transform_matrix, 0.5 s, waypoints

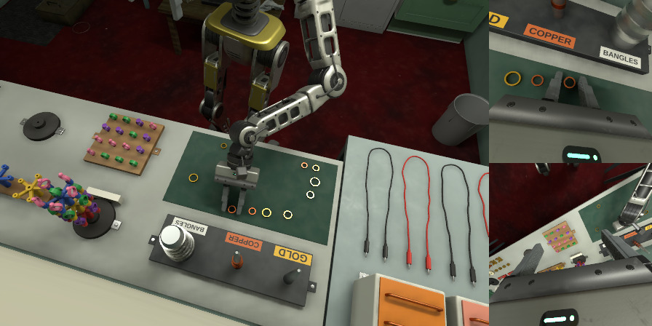R 402 35 401, 0 0 -100, 0 100 0, 110. L 585 326 16, 67 22 -71, 31 -95 0, 31. Base. Camera 799 484 759, -42 -24 -88, -51 86 1
right matrix: -1.000 0.000 0.000 0.402 0.000 1.000 0.000 0.035 0.000 0.000 -1.000 0.401; gripper: 0.110
left matrix: 0.672 0.310 0.673 0.585 0.218 -0.951 0.221 0.326 0.708 -0.002 -0.706 0.016; gripper: 0.031
base: 0.000 0.000 0.000

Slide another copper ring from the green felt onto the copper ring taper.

left matrix: 0.673 0.310 0.672 0.587 0.217 -0.951 0.221 0.327 0.707 -0.003 -0.707 0.026; gripper: 0.000
